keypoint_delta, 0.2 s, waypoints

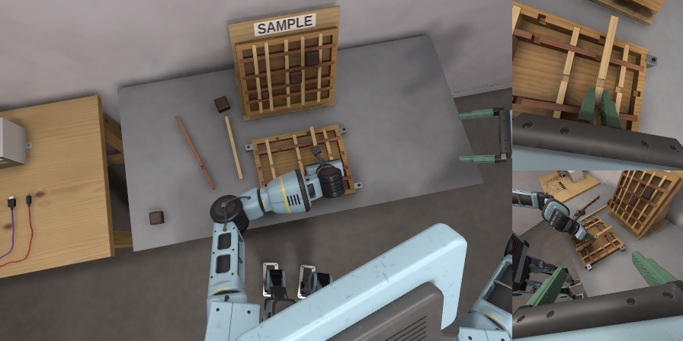R 545 763 263, -81 58 11, 16 3 99, 110. L 222 1043 268, 3 86 52, 97 -14 18, 11. Base. Camera 1113, 0 98 22, 100 0 0

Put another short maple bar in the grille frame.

R500500500 L500511501489502498511498502 B500500500
